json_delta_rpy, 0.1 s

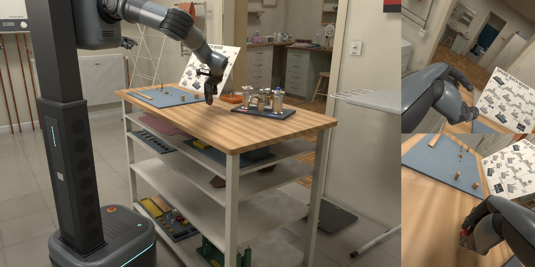R 428 -362 897, -1 -1 -100, 65 76 -1, 11, tips 17 30 123, 25 59 125, 6 57 125, -13 40 61. L 587 358 1109, 19 -91 -38, -98 -21 0, 19, tips 17 -22 124, 26 -71 125, 6 -44 75, -13 -40 67. Base. Camera -808 -1314 1288, 73 60 -34, 63 -78 -1

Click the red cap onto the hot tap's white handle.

{"right": {"position": {"x": 7.5, "y": -11.7, "z": 12.7}, "grip": 0.00, "ring": {"ring_x": 0.0, "ring_y": 0.0, "ring_z": -1.0}}}
